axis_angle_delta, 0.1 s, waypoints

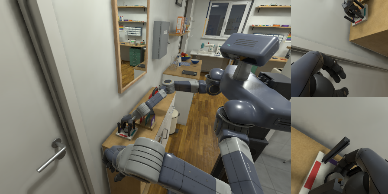R 615 35 40, 4 0 -100, 97 -23 4, 30, tips 16 23 125, 24 68 125, 6 69 125, -10 43 56, -22 42 51. L 465 471 276, 29 19 -94, -55 83 0, 16, tips 15 -31 124, 24 -62 125, 7 -62 125, -10 -40 66, -21 -39 60. Base. Camera 318 698 712, 21 -84 -49, -96 -26 3

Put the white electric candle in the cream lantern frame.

right position: 0.0 0.0 0.0; rotation: -0.49 -0.45 -0.74 0.8; gripper: 3.7; thumb: 0.0 -0.4 0.0; index: 0.0 0.4 0.0; middle: 0.0 0.4 0.0; ring: 0.0 0.0 0.0; little: 0.0 0.0 0.0
left position: 0.0 -0.1 0.0; rotation: 0.94 -0.18 0.28 0.8; gripper: 1.6; thumb: 0.0 0.0 0.0; index: 0.0 -0.1 0.0; middle: 0.0 0.0 0.0; ring: -0.1 0.0 0.0; little: 0.0 0.0 0.0
base: 0.0 0.1 0.0
